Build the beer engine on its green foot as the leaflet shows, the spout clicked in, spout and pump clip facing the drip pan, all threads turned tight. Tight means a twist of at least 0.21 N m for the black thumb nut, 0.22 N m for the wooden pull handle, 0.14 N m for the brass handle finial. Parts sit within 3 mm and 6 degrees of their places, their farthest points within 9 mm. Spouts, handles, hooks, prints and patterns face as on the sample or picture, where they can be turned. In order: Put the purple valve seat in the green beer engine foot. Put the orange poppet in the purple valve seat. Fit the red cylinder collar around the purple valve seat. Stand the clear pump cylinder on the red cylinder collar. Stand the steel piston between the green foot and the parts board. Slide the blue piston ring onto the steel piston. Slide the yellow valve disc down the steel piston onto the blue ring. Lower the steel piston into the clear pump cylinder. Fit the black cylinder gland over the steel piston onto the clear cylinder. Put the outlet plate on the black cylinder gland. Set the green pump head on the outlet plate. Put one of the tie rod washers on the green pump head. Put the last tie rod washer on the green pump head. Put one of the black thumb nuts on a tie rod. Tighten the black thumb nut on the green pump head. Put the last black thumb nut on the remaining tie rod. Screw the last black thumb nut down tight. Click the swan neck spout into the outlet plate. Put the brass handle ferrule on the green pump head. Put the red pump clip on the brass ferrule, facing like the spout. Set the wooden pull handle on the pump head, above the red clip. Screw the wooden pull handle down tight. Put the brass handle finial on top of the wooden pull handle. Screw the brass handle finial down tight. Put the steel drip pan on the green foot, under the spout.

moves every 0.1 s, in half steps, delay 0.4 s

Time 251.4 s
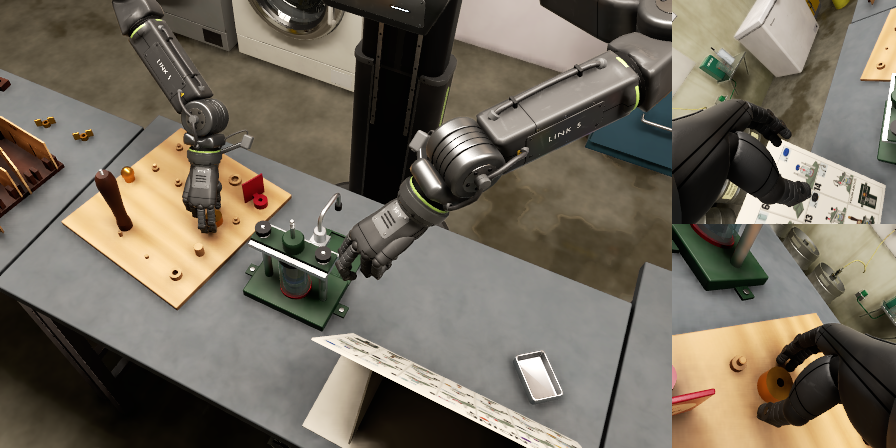C554 R444738429500600501489501401046t513510605i520569606m505569606r491534555l482533550e408652503 L516665357500600500592500540050t512492604i520430606m505429605r492466556l482467550e603603397

Ri500494500m500495500
Rt500505500i500494500m500494500
Rt500505500i500494500m500494500
Rt500506500i500494500m500494500
Rt500502499i500498499m500498499
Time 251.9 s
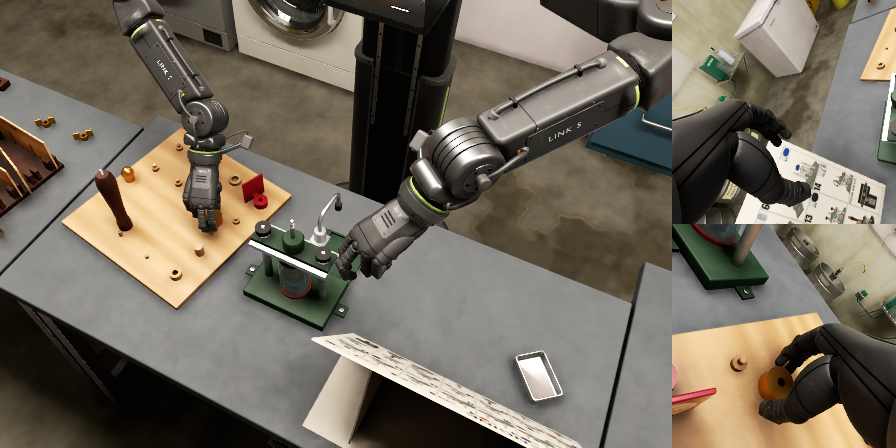C554 R444739429500600501489501401038t513514605i520564606m505564606r491534555l482533550e408653502 L516665357500600500592500540050t512492604i520430606m505429605r492466556l482467550e603603397

Rt500508498i499496499m500497499r500500499
Rt501514496i499494498m500495497r500500497l501500498
Rt501517495i499492498m500493497
R502488501t501516496
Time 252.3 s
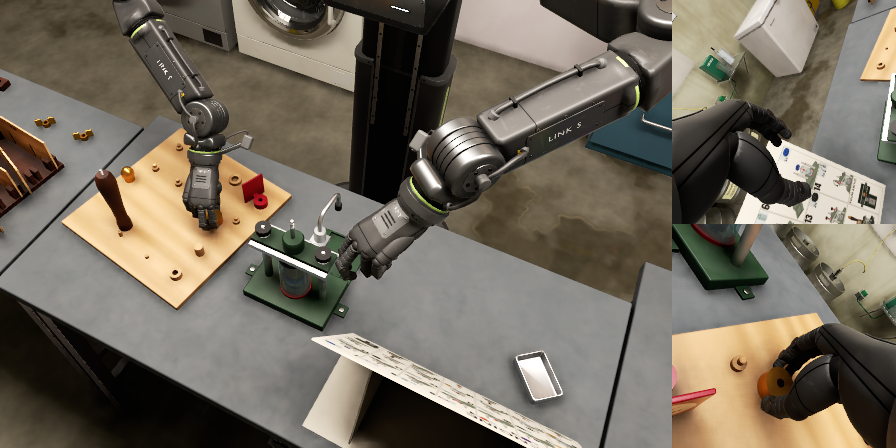C554 R444738429500600501489501401028t513518605i520558606m505559606r491534555l482533550e408653502 L516665357500600500592500540050t512492604i520430606m505429605r492466556l482467550e603603397

R504472499i499491498m500493498r500500498l501500498
R514446490r500500498
R526424479r500500498l500500498e491472482
R541406465e493468464
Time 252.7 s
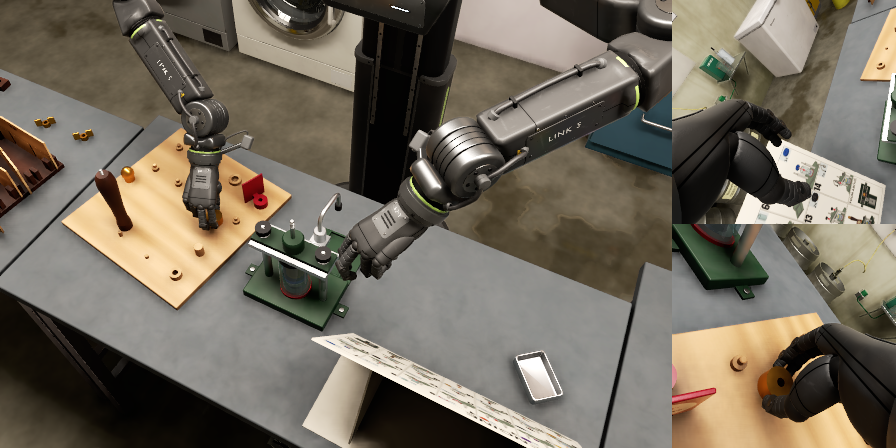C554 R444739429500600501489501401026t513520604i520558605m505558605r492534553l482533548e408653503 L516665357500600500592500540050t512492604i520430606m505429605r492466556l482467550e603603397

R554398454r500500498l500500498e497470449
R563394447e503472438
R566392445e510472430
R568390446t502515496r500501498l500501499e514470425
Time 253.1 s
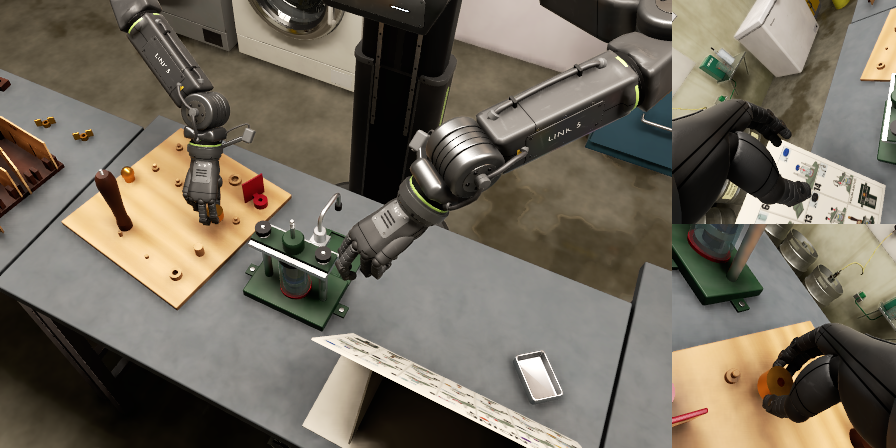C554 R446731427500600500489500401026t513520604i520558605m505558605r492534551l483533546e407650502 L516665357500600500592500540050t512492604i520430606m505429605r492466556l482467550e603603397

R568392446e517468421
R571396443e525470414
R572400439e534466408
R578406434e544464403
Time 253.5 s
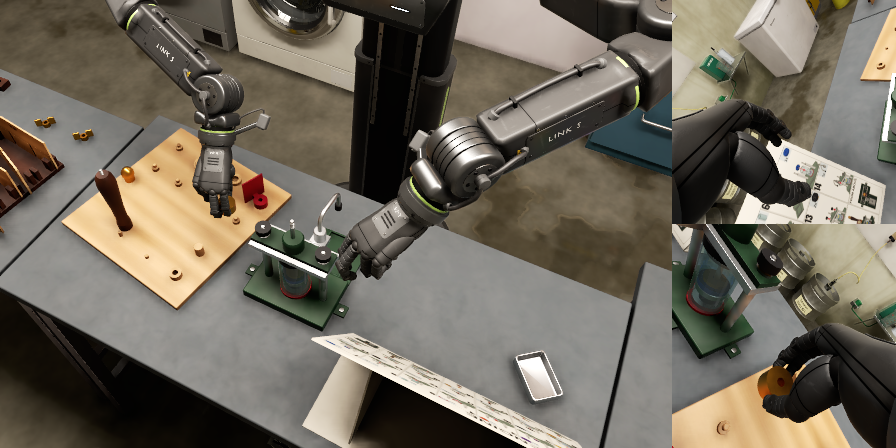C554 R456713418500600501489501401026t513520604i520558605m505558605r492533549l482533544e407645493 L516665357500600500592500540050t512492604i520430606m505429605r492466556l482467550e603603397

R581412431e552444397
R583426430498500499500e561424395
R580444433e567410402
R563478447e559440427
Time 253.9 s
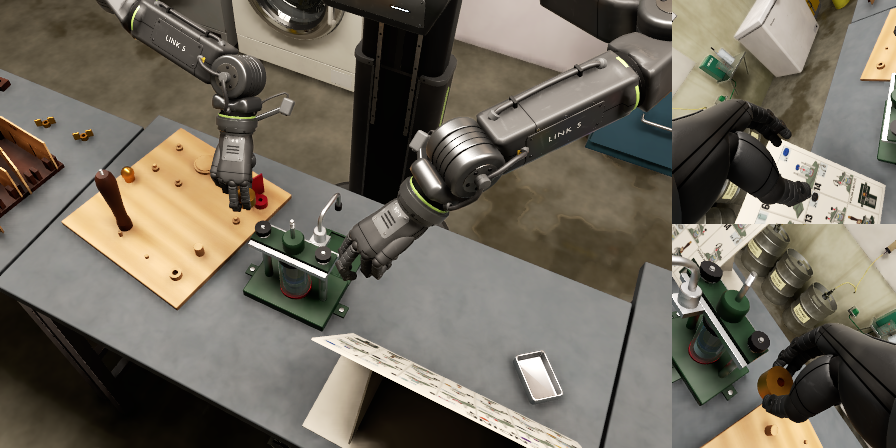C554 R468695408500600501489501401026t513520604i520558605m505558605r492534548l482534544e411639478 L516665357500600500592500540050t512492604i520430606m505429605r492466556l482467550e603603397

R543506465
R522516484
hold
hold
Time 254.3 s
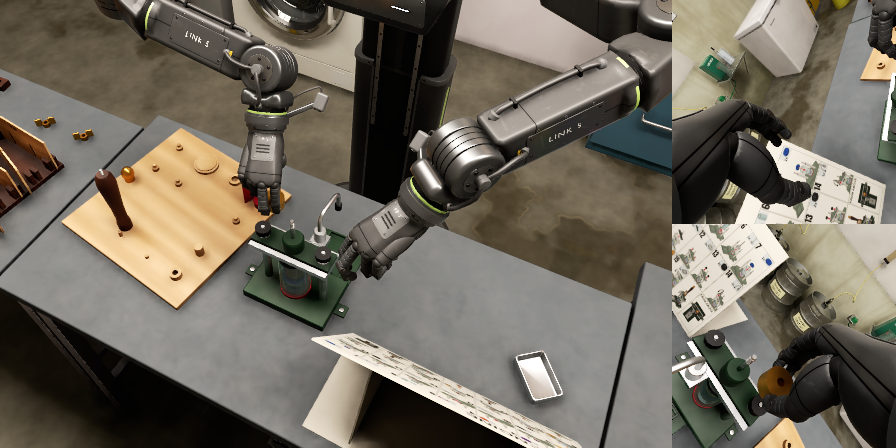C554 R482683396500600501489501401026t513520604i520558605m505558605r492534548l482534544e421628461 L516665357500600500592500540050t512492604i520430606m505429605r492466556l482467550e603603397

hold
hold
hold
hold
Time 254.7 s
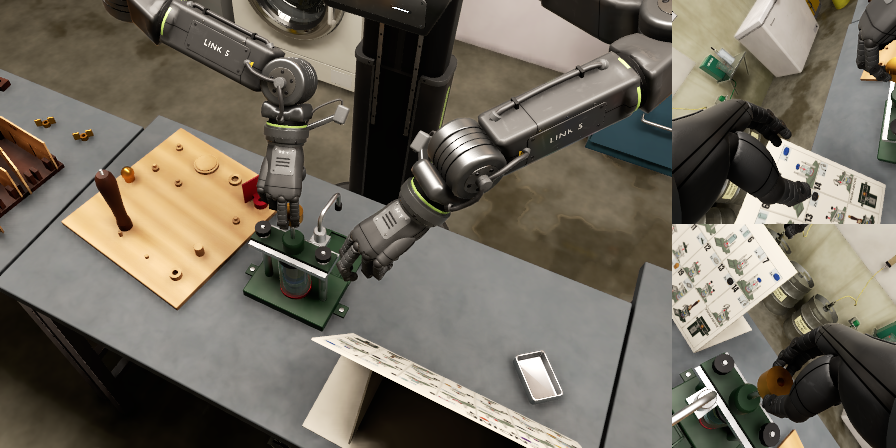C554 R488684391500600500489500401026t513520604i520558605m505558605r492534548l482534544e426625455 L516665357500600500592500540050t512492604i520430606m505429605r492466556l482467550e603603397

R497498503
hold
R497498503
hold
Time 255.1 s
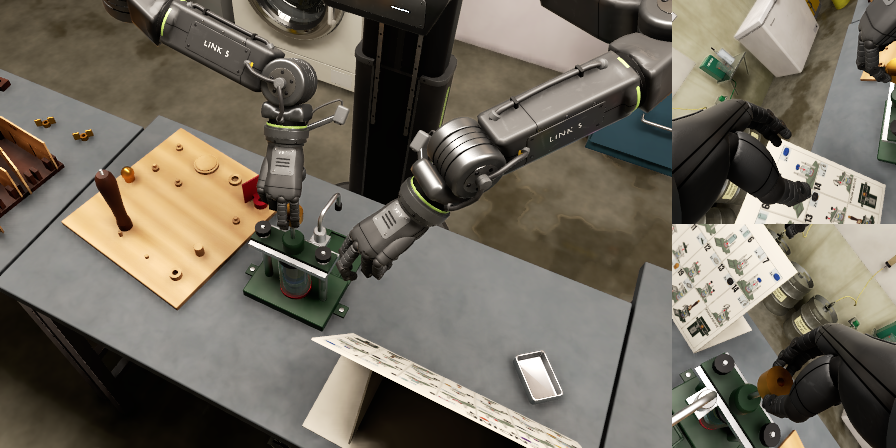C554 R488684391500600500489500401026t513520604i520558605m505558605r492534548l482534544e426625455 L516665357500600500592500540050t512492604i520430606m505429605r492466556l482467550e603603397

hold
R499500504
R499504504499500497500
R499506504
R499508504499500497500
R499508504
